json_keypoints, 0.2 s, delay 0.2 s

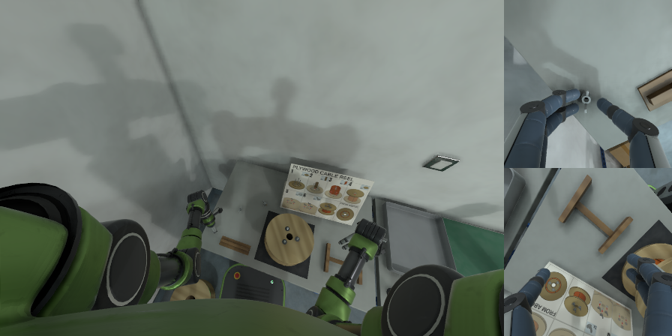R 352 -421 188, 0 0 -100, -56 83 0, 112, tips 0 -65 145, 12 64 147, -12 64 147. L 353 278 20, 0 0 -100, -76 -65 0, 24, tips 0 22 145, 12 -20 146, -12 -20 146. Base. Camera 103 11 1033, 55 9 -83, 15 -99 0
{"right": {"points": [352.9, -421.1, 308.1, 389.3, -475.4, 187.8, 315.6, -366.2, 188.3], "thumb": [0.0, -65.0, 145.5], "index": [11.5, 63.8, 146.8], "middle": [-11.5, 63.8, 146.9]}, "left": {"points": [353.5, 278.0, 140.3, 336.1, 263.3, 20.4, 369.7, 292.3, 20.2], "thumb": [0.0, 21.5, 145.1], "index": [11.5, -20.1, 146.2], "middle": [-11.5, -19.9, 146.2]}, "base": [0.0, 0.0, 0.000]}

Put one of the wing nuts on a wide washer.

{"right": {"points": [352.7, -421.3, 308.1, 389.3, -475.6, 187.8, 315.4, -366.1, 188.4], "thumb": [0.0, -64.8, 145.9], "index": [11.5, 63.9, 146.7], "middle": [-11.5, 63.9, 146.9]}, "left": {"points": [353.0, 277.8, 133.1, 336.3, 263.6, 13.2, 368.6, 291.6, 13.0], "thumb": [0.0, 19.5, 145.1], "index": [11.5, -19.0, 146.2], "middle": [-11.5, -18.9, 146.2]}}
